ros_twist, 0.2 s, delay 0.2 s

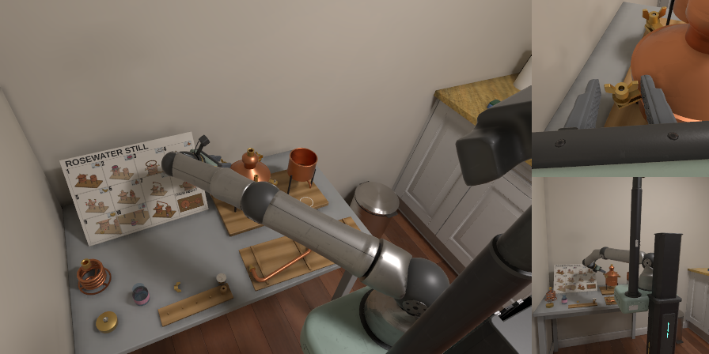R 732 195 196, 34 -80 -50, -91 -40 2, 41. Base. Camera -132 495 1038, 62 -35 -70, -41 -91 9

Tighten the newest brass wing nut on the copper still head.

twist: {linear: {x: 0.006, y: -0.005, z: 0.068}, angular: {x: 0.17, y: -0.05, z: -0.07}}
gripper: {position: 0.041}
cmd_vel: {linear: {x: 0.000, y: 0.000}, angular: {z: 0.00}}
